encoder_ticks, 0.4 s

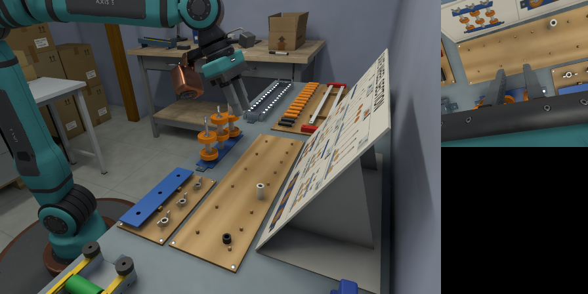R joints -18 -8 104 -9 63 -155, 634 158 154, 37 -2 -93, -7 -100 0, 29. Camera 869 -404 397, -41 77 -49, 90 43 -6
1839,1959,3234,1947,2767,282,29

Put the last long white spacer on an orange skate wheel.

1956,2010,3252,1978,2685,179,29
